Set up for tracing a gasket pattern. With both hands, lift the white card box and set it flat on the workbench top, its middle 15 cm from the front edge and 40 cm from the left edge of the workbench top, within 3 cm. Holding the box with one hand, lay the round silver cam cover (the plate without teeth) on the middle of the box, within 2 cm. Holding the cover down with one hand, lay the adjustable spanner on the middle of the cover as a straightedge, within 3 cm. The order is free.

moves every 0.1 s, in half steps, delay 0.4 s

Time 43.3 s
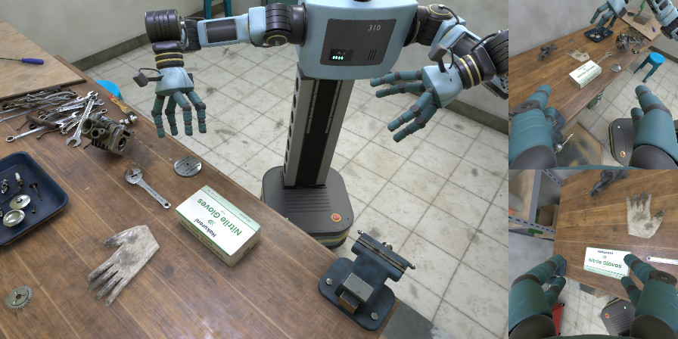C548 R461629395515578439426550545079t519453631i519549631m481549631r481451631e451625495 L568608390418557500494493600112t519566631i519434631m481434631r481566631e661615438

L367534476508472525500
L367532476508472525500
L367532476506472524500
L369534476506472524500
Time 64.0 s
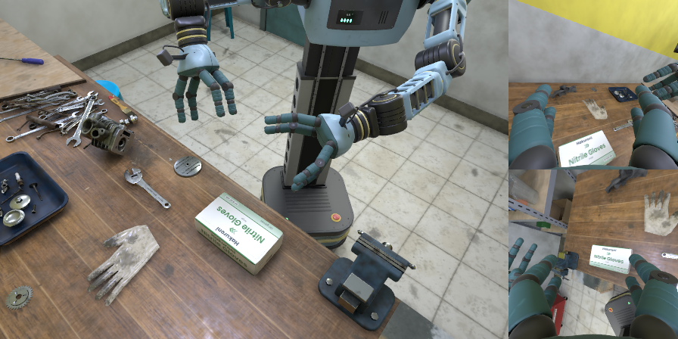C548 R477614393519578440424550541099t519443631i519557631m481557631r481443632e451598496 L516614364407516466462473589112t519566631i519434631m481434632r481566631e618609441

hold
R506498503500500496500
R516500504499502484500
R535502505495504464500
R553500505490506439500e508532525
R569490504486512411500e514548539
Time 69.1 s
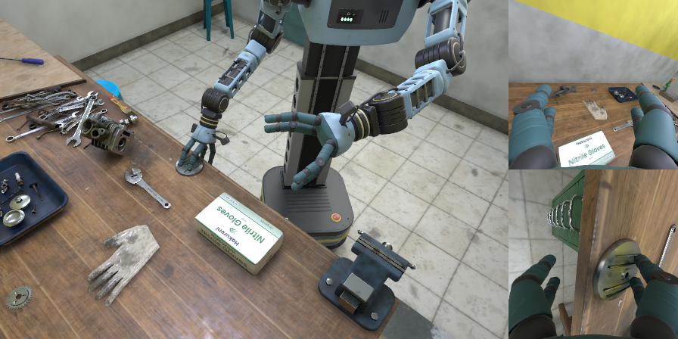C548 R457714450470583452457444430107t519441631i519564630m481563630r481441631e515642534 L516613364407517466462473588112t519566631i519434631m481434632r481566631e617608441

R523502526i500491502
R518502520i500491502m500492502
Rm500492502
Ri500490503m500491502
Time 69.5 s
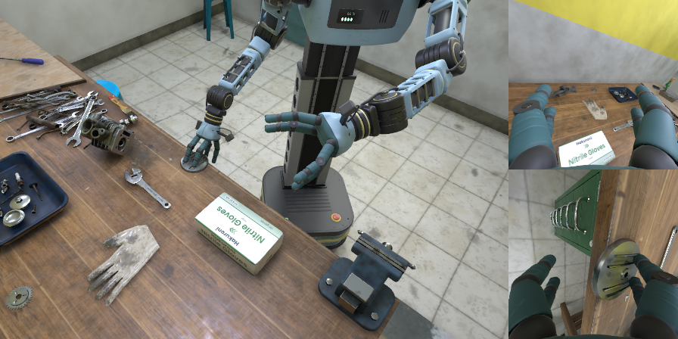C548 R460714454470583452457444430106t519441631i519562630m481562630r481441631e518639537 L516613364407516466462473588112t519566631i519434631m481434632r481566631e617608441

hold
hold
R505494508496500502500t500501501i500493502m500494502r500502501
R507486509490500505500t500506501i500488502m500489502r500509502
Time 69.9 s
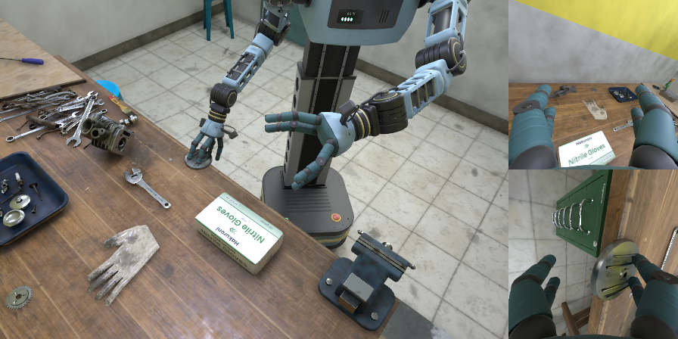C548 R463714456470582452457443430104t519441631i519561630m481561631r481441631e521638540 L516613364407516466462473588112t519566631i519434631m481434632r481566631e617608441

R507480509485500509500i500489502
R505480508479500512500
R503484506475500516500t500504500i500494500m500494500r500506500
R502488502472500519500t500505500i500494500m500494500r500507500
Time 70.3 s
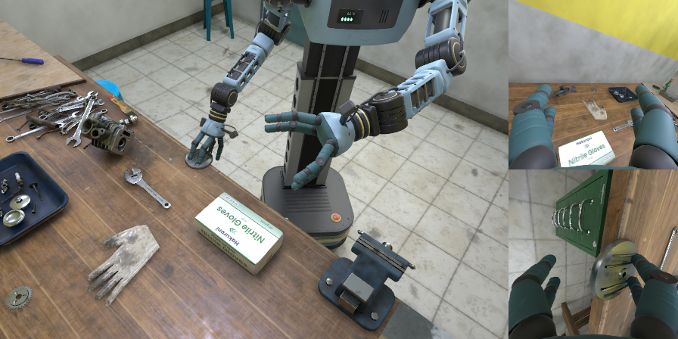C548 R463713457469582451457442431102t519441632i519559631m481559631r481442632e521637540 L516613364407517466462473588112t519566631i519434631m481434632r481566631e617608441

R502492502470500519500t500501499i500502498m500501498r500497498
R500496502470500519500t500508499i500494499m500493499r500505498
R500496504470500519500t500509499i500493499m500492499r500506498
R500496502469500517500t500510499i500491499m500490499r500509499
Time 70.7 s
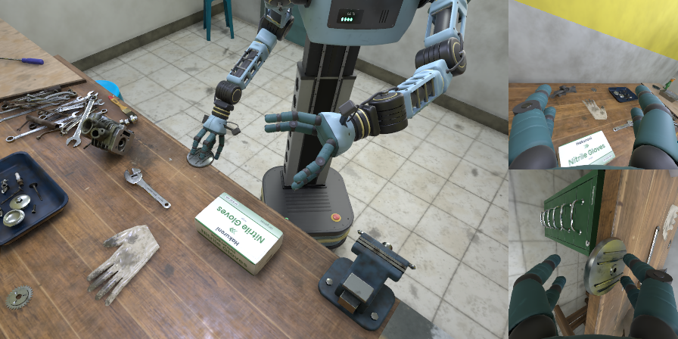C548 R463710457464573442461432438085t519448632i519549633m481549633r481450633e524634543 L516613364407516466462473588112t519566631i519434631m481434632r481566631e617608441

R502498502473500517500t500511500i500490500m500489500r500511500
R500498502475500514500t500512500i500489500m500488500r500512500
R500498502481500512500t500512500i500488500m500488500r500512500
R502498502485500509500t500512500i500488500m500488500r500512500
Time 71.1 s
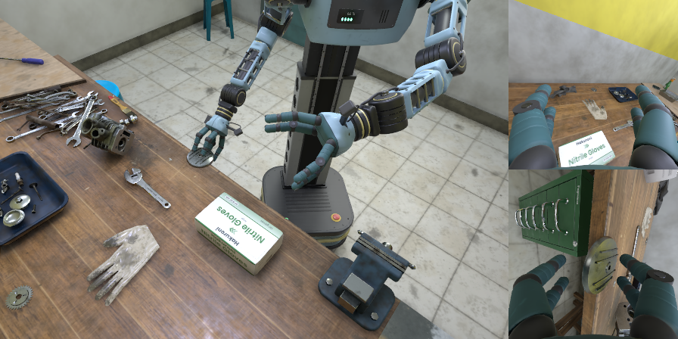C548 R463709457458561433468420448074t519455631i519545632m481544632r481454632e523632545 L516613364407517466462473588112t519566631i519434631m481434632r481566631e617608441

Rt500505500i500495500m500495500r500510500
R502498502t500505500i500494500m500495500r500506500
Ri500496499m500496499r500503499
Rt500508498i500488497m500488497r500510497
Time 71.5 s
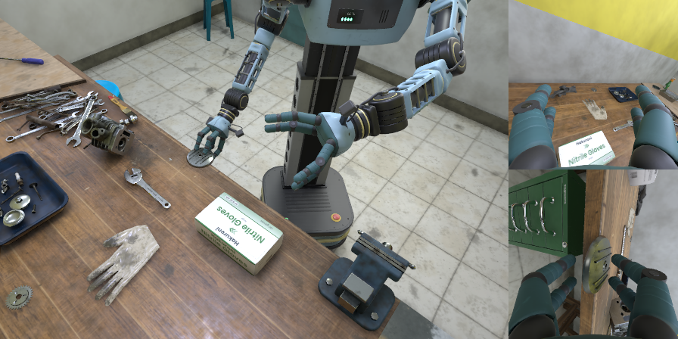C548 R463709457453546425476411461045t519470631i519531632m481530631r481468631e520632546 L516613364407517466462473588112t519566631i519434631m481434632r481566631e617608441

Rt500503499i500495499m500496499r500505499
Rt500506498i500490497m500490497r500511497
Rt500503501i500498501m500498501r500502501
Rt500502501i500498501r500502501
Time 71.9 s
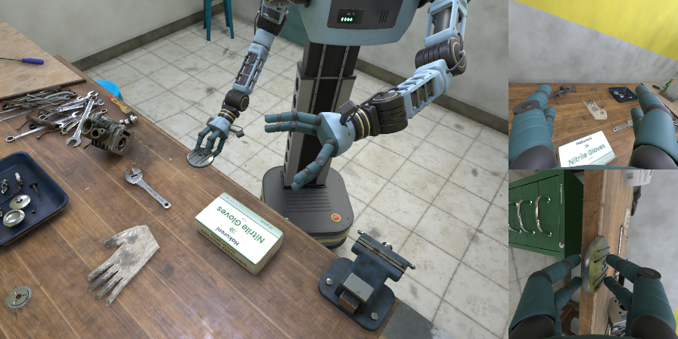C548 R463709457452543423478410464032t519476631i519524631m481523631r481476631e519632546 L516613364407516466462473588112t519566631i519434631m481434632r481566631e617608441

Rt500502502i500505502m500505502r500501502
Rt500504501i500504501m500504501r500502501
Rt500505500r500504500
Rt500506500r500505500
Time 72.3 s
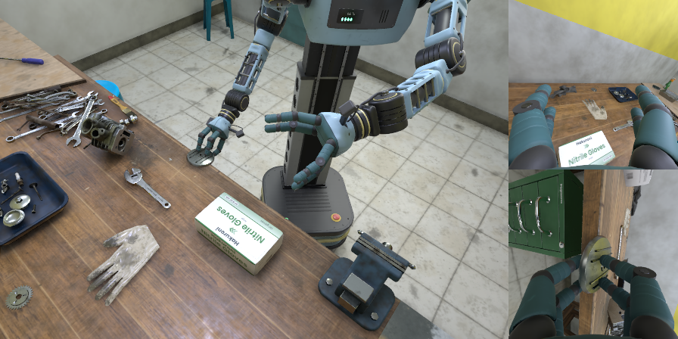C548 R463709457452543423478410464018t519482630i519517630m481516630r481484630e519632546 L516613364408516466462473588112t519566631i519434631m481434632r481566631e617608441

Rt500506500
Rt500505500r500504500
Rt500506500r500504500
Rt500500499r500504500
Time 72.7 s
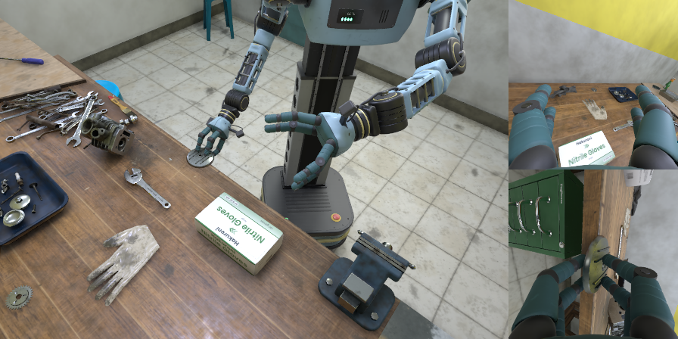C548 R463709457452543423478410464018t519487631i519520631m481519631r481486631e519632546 L516613364408517466462473588112t519566631i519434631m481434632r481566631e617608441

Rr500504500
Rr500505500
Rt500506498i500493498m500493498r500506497
Rt500512496i500484495m500485495r500514493
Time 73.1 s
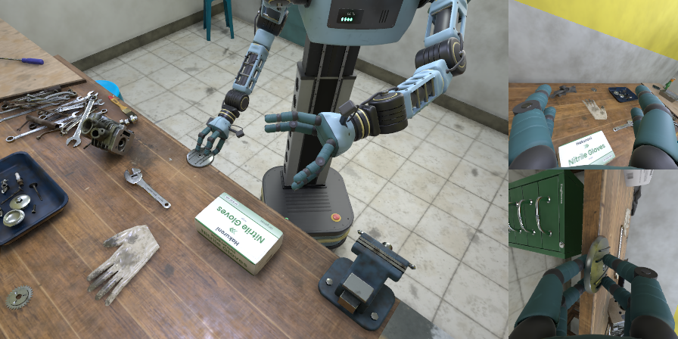C548 R463709457452543423478410464013t519492632i519521631m481520631r481491631e519632546 L516613364408517466462473588112t519566631i519434631m481434632r481566631e617608441

Rt500516493i500477491m500477491r500520488
Ri500478491m500478491r500520488
Rm500479491
hold
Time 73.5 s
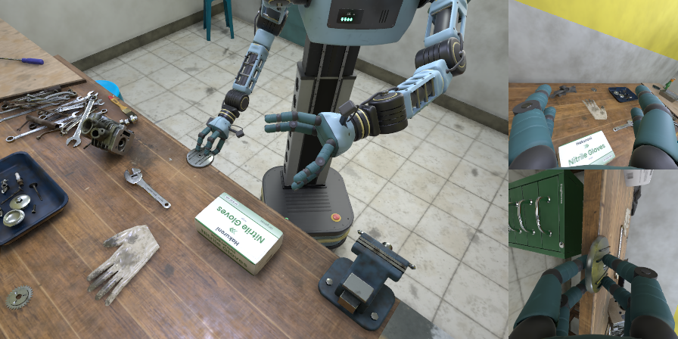C548 R463709457452543423478410464013t519491630i519520631m481520631r481493631e519632546 L516613364408517466462473588112t519566631i519434631m481434632r481566631e617608441

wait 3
Re514504497
Re523508492
Re531510489
Re531510487
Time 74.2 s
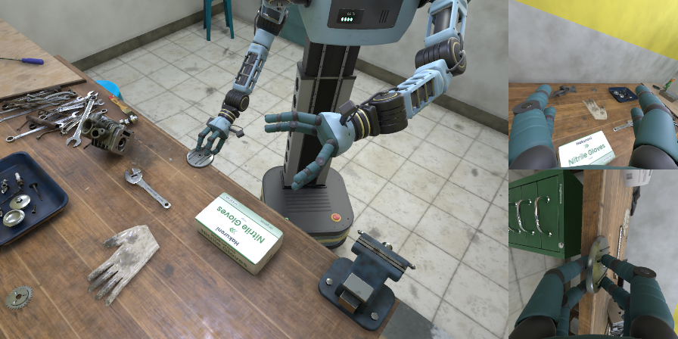C548 R463709457452542423478409464007t519495630i519518630m481517630r481495630e519632546 L516613364408516466462473588112t519566631i519434631m481434632r481566631e617608441

R500496502e527506491 L504502502502498500500t500490500i500510500m500509500r500490500
R500484502e520498500 L504512502508496501500t500488500i500512500m500512500r500488500
R500472502e513490509 L506522501512492501500t500489500i500511500r500489500
R500460500 L508528501516490501500t500489499i500511499m500510499r500489499
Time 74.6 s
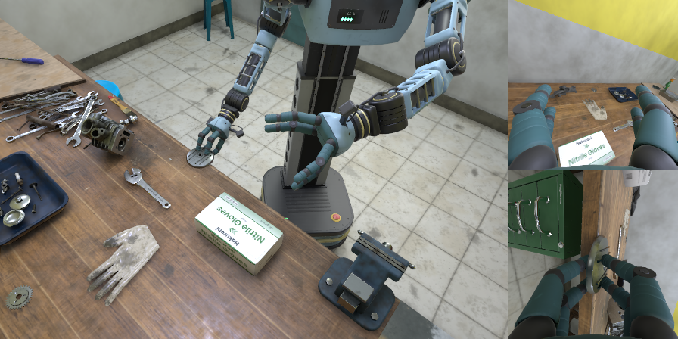C548 R463709457452542423478409464007t519495630i519518630m481517630r481495630e522633545 L516613364408516466462473588112t519566631i519434631m481434632r481566631e617608441

R498448498 L510530501518488500500t500489500i500511500m500510499r500489500
R493434491 L510532501518486500500t500488500i500511500m500510500r500489500
R491422487r500517490 L510532501518486500500t500488500i500512500m500511500r500488500
R488414481 L508530501518486500500t500488500i500512500m500512500r500488500
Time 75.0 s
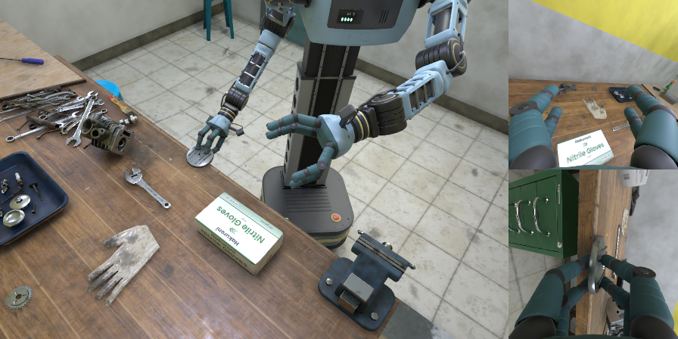C548 R463706457452543423478410464006t519495630i519517630m481516630r481495630e525633544 L517616364408518464460469586092t519554631i519445631m481445632r481555631e618609441

R491412473 L508532501520488500500t500488500i500512500m500511500r500488500
R496414462 L508532499520488500500t500495500i500512500m500511500r500488500
R505420445r500515491 L508532499520488500500t500495500i500505500m500506500r500495500
R515430428498498500500 L510530499518486502500t500497500i500505500m500505500r500495500
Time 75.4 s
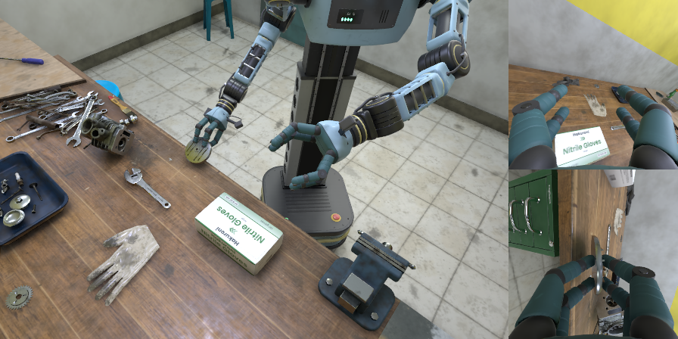C548 R461696455452543424477410463004t519497629i519516630m481516630r481496629e525629548 L518621363411522459454460579065t519539631i519458631m481457631r481542631e620610441

R526442413 L510532501518486500500i500503499m500503499r500497499
R535452404e504550455 L510532501518486500500t500493498i500512497m500512497r500488497
R541460402498498502500e511556443 L510532499518488500500t500499500i500501500m500503500r500499500
R545466401e514558436 L508532499520488500500t500501500
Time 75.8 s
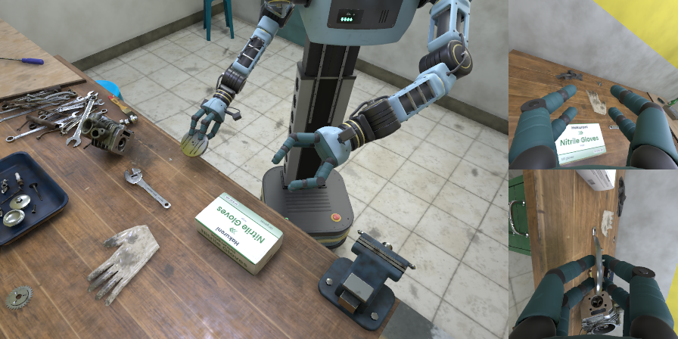C548 R461683449452543424477410463004t519497629i519516630m481516630r481496629e524627550 L519627363414526456449452571045t519530631i519469631m481468631r481531631e621611440

R551470401e512554433 L508532499520488500500
R557474402500498500500e504550433 L508530501520488500500
R561476406r500515492e502546434 L508530501518488500500
R568478409e502542434 L508528501516488501500
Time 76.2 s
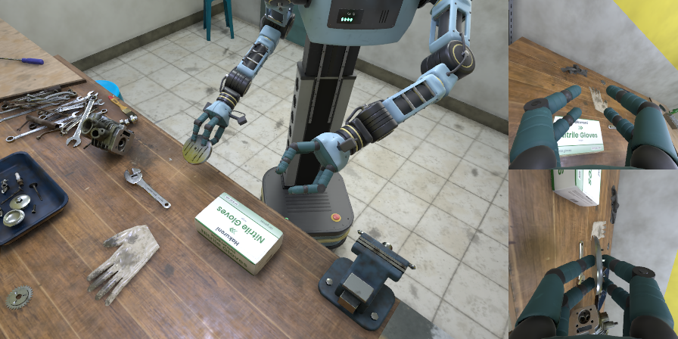C548 R466676433453543423478410463004t519497629i519516630m481516630r481496629e525634544 L520632362417530453444445562035t519526631i519475630m481474630r481525630e622610440

R572480413498498500500e506538433 L508524501514490501500
R576484415e506534431 L506516501
R579488416498496500500e508530431
R581488416e505526429 L502500504502498500500
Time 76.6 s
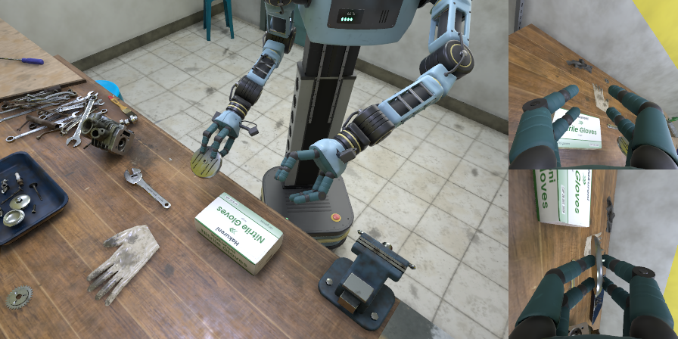C548 R475672417453543423478410463004t519497629i519516630m481516630r481496629e527642533 L521638362421536451441438551040t519528631i519472631m481472631r481528631e622610440

R579488420e503524429
R574490427500498500500i500480491m500480491r500514493e506518431
R564490438e498516438 L502498504
R552492451e491512449
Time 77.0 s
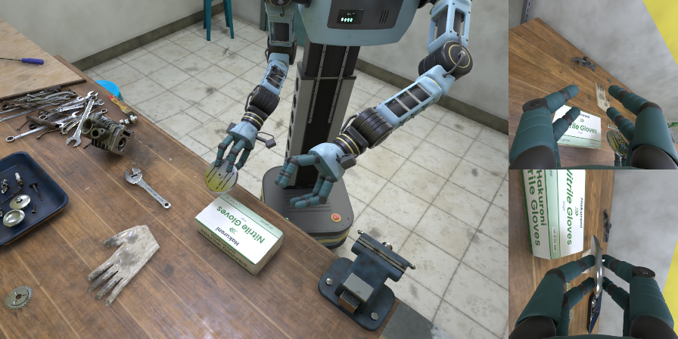C548 R485670404453542422479409463004t519497629i519516630m481516630r481496629e528648522 L522640361422538450439436546040t519528631i519472631m481472631r481528631e621611441

R537494466
R522496482
hold
R506496499500498500500
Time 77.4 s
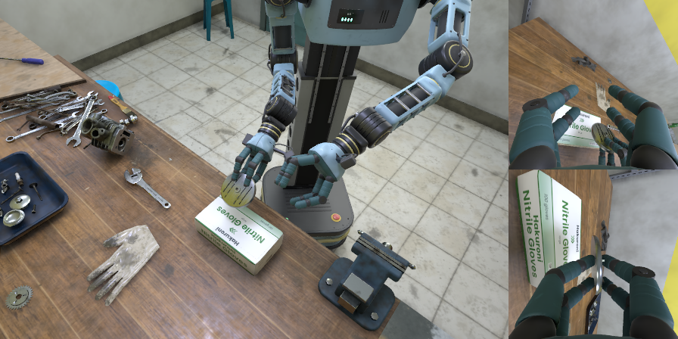C548 R498669391454542422479409463004t519497629i519516630m481515630r481496629e529651511 L522640361423538450439436546040t519528631i519472631m481472631r481528631e621611441

hold
hold
hold
L502500504
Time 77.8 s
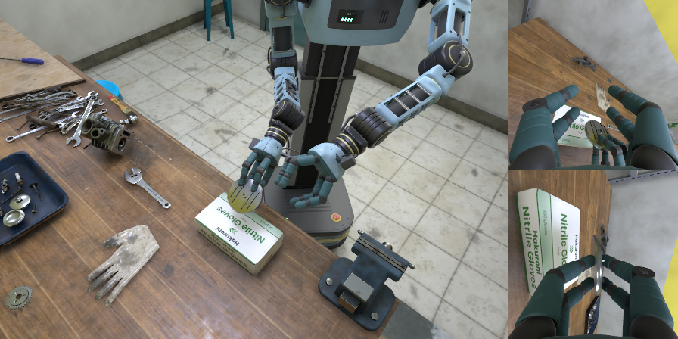C548 R501668387454542422479409463004t519497629i519516630m481515630r481496629e528652507 L522641361423538450439436546040t519528631i519472631m481472631r481528631e621611441

L502502504
Re500512496 L502508504e498512500
Re497520494 L502514504e498520500
Re497528492 L502520504e498526500
Re499532492 L502526504e498530500
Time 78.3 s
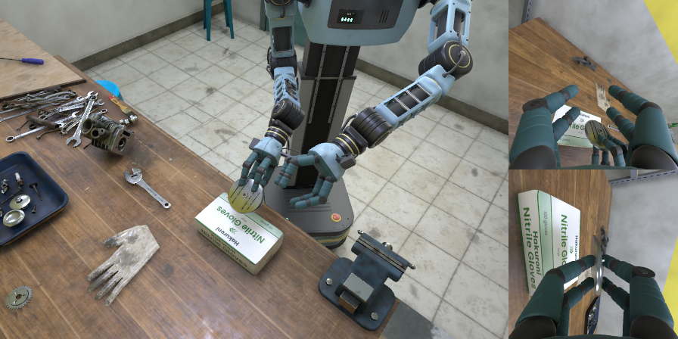C548 R501668387455543422479410463004t519497629i519516630m481515630r481496629e528652507 L522641361423538450439436546040t519528631i519472631m481472631r481528631e621611441

Re499536490 L502532504e498534500
R500496502e499542488 L502536504e498538500
R500496502e499546486 L502540504e498544500
Re501550484 L502544504e498548500
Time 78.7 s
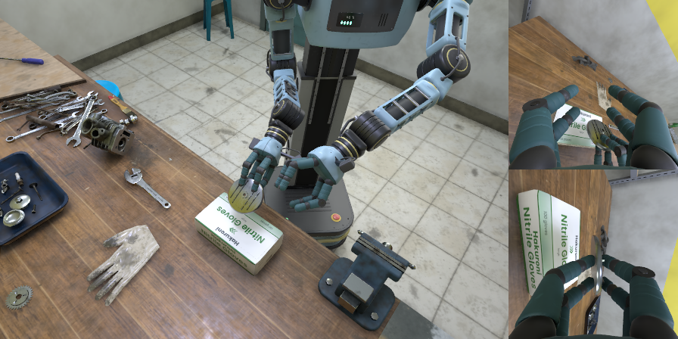C548 R501668387455543422479410463004t519497629i519516630m481515630r481496629e528655506 L522643361423538450439436546040t519528631i519472631m481472631r481528631e621613441

Re500554482 L500550504e498552500
Re500558480 L500552504e498554500
Re502560478 L502554504e498556500
Re502560476 L502556504e500556500
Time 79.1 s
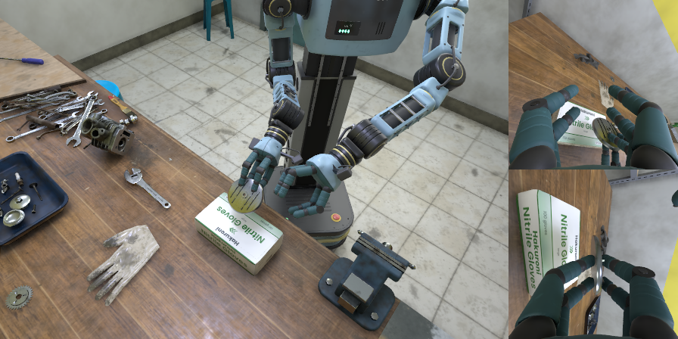C548 R501668387455543422479410463004t519497629i519516630m481515630r481496629e528661505 L522650361423538450439436546040t519528631i519472631m481472631r481528631e621619441

Re503558472 L502558504e498558500
Re503558470 L502558504e498558500
Re503558468 L502558504e498558502
Re503558466 L502558504e498558502
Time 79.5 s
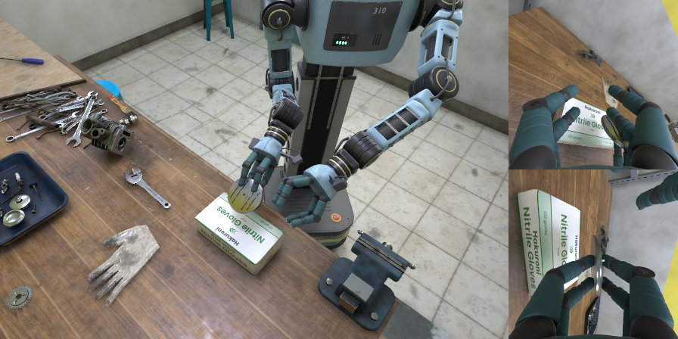C548 R501668387455543422479410463004t519497629i519516630m481515630r481496629e528670503 L522659361423538450439436546040t519528631i519472631m481472631r481528631e621628441

R502498502e505556465 L502556504e498558500
Re505556463 L502554504e498556500
Rt500510495i500480490r500514493e504554461 L502552504e500556500
Re504554459 L502548504e500554500
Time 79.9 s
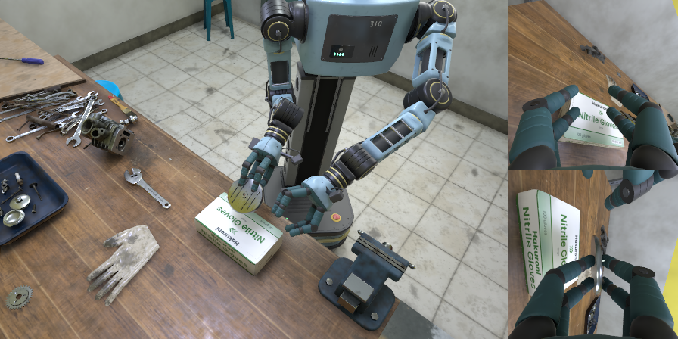C548 R501668387455543422479410463004t519497629i519516630m481515630r481496629e528679499 L522668361423538450439436546040t519528631i519472631m481472631r481528631e621637441

Re506550459 L502544504e500552498
Re506544461 L502540504e500546498
Re505538465 L502536504e500540500
R502500502e503530472 L502532504e498534500
